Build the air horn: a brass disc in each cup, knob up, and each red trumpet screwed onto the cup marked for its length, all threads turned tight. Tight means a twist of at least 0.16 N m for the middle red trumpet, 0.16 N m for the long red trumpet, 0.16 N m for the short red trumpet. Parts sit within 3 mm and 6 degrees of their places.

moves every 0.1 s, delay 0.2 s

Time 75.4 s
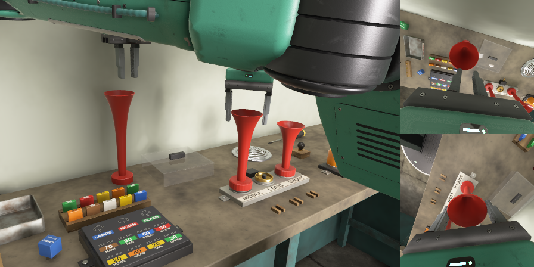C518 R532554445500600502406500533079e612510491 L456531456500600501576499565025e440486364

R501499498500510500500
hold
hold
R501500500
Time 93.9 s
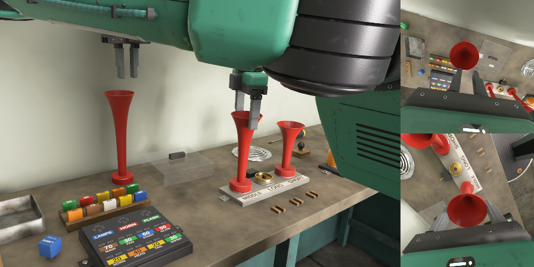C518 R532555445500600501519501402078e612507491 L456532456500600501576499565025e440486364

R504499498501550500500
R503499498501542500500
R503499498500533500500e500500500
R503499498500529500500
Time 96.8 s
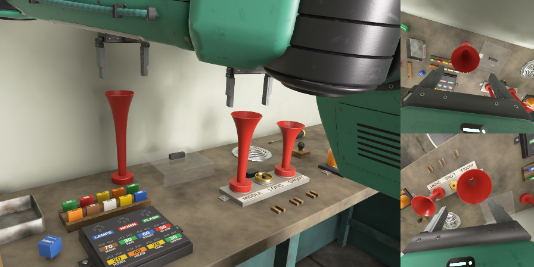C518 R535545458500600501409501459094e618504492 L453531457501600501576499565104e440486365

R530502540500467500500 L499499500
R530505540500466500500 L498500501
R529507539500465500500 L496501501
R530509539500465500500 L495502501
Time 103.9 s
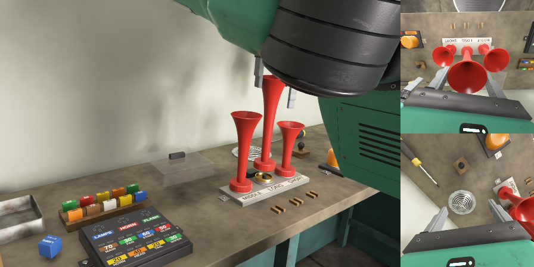C518 R572556514499600501521501402094e662506490 L550534459500600501410501457079e476471403

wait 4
L499499498
hold
L499499498
hold
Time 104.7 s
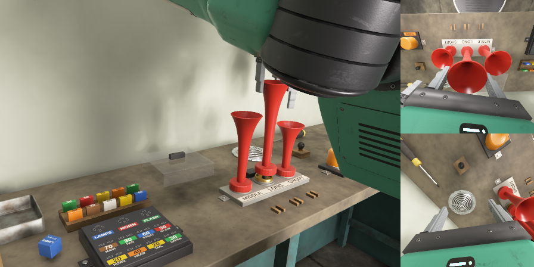C518 R572556514499600501521501402094e662506490 L550537459500600501410501457079e476472403

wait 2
L499501498
L499503498
L499504498
L499504498
L499504498
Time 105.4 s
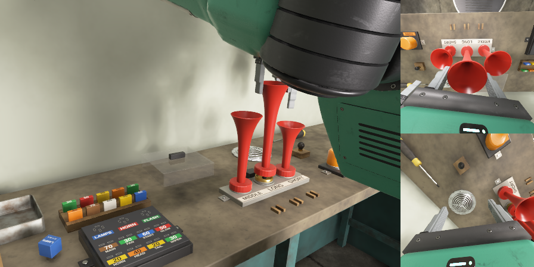C518 R572556514499600501521501402094e662506490 L550538459500600501410501457079e475472403

L499504498
L500504498
L501504498
L501504497501500501500
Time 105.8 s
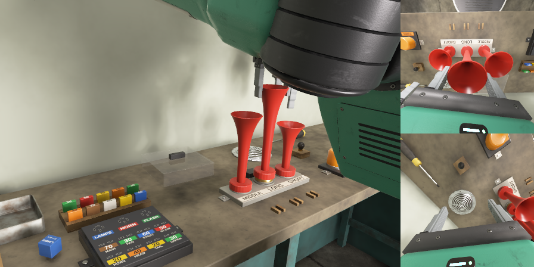C518 R572556514499600501521501402094e662506490 L549540459500600501410501457079e475474403

L499499499500500500500
hold
hold
hold
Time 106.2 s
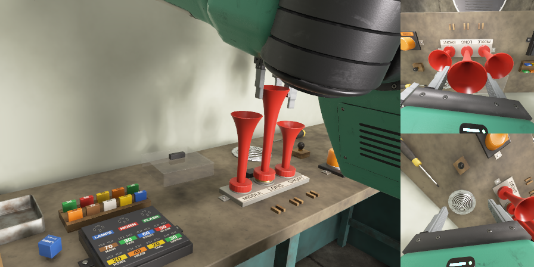C518 R572556514499600501521501402094e662506490 L550540458500600501410500457079e475474403

hold
hold
hold
L500500499501500501500
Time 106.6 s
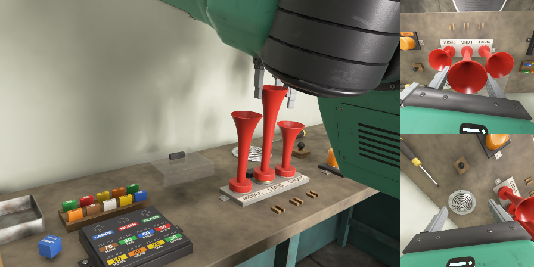C518 R572556514499600501521501402094e662506490 L549540459500600501410501457079e475474403

L500501499
L499502498
L499502498
L499502498
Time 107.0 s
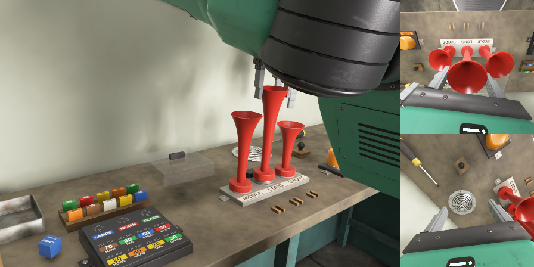C518 R572556514499600501521501402094e662506490 L550541459500600502410500457079e475474403

hold
L499499498
L499499498
hold
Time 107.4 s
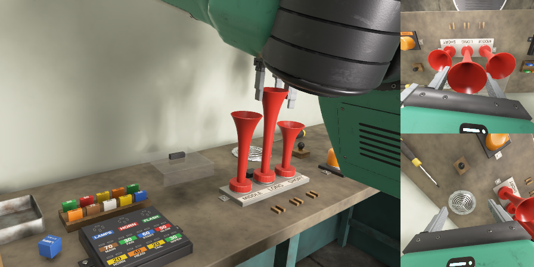C518 R573556514499600501521501402094e662506490 L550542459499600502410500457079e475474403

hold
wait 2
L498499497500522501500
L498499497500545501500
L499499497499553502500
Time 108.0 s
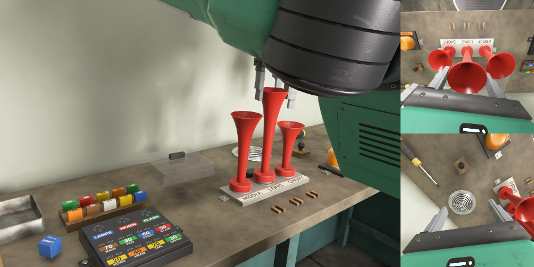C518 R572556514499600501521501402094e662506490 L550542459499600502410500457079e476474404

L499499497499554502500
L499499497499555502500
L500499497500555502500
L500499497500555502500
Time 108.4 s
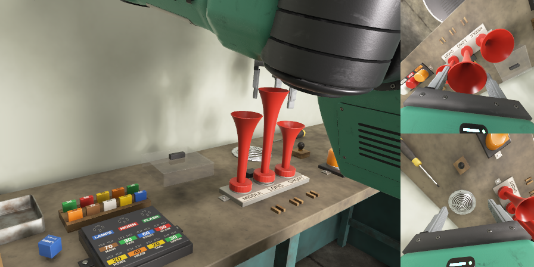C518 R572556514499600501521501402094e662506490 L550542459500600502404500528079e474478404

L500499497500555502500
L500499497500555502500e502504502
L500499496500555501500
L501499496500555501500
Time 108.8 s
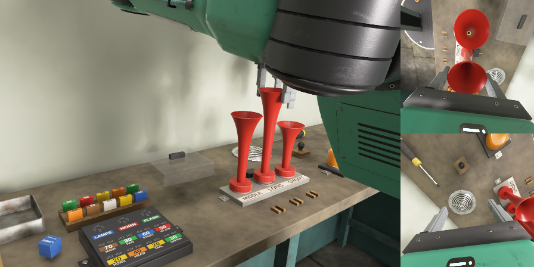C518 R572556514499600501521501402094e662506490 L549542459499600501454499589079e474481404

L501499496499554501500
L500499495499554501500
L500499495499555501500
L500499494498555502500
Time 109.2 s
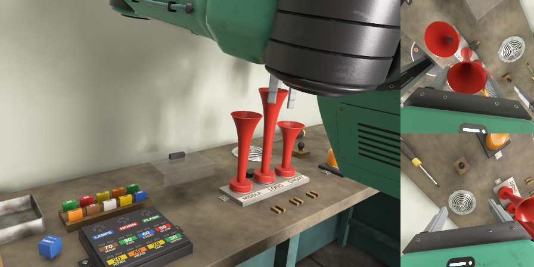C518 R572556514499600501521501402094e662506489 L549542459499600502533498595079e474483404

L500499494498554502500
L499499494498555503500e501502501
L499499494498555503500e503501502
L499499494498554504500e503501502
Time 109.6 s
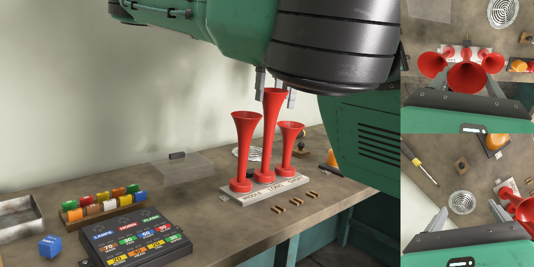C518 R572556515499600501521501402094e663506490 L550542459501600503591498542079e473486404

L498499495499553504500
L498499495500545503500
L498499495501535503514
L498499495501521502500
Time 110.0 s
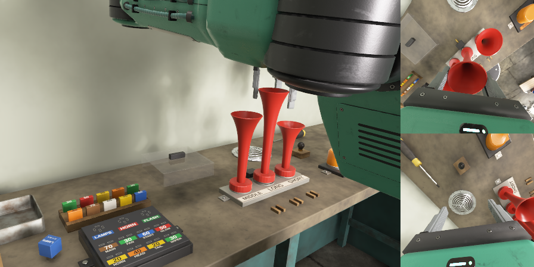C518 R573556514499600501521501402094e662506490 L550542459501600501593500464079e473487405

L498499496501509502500
hold
hold
hold
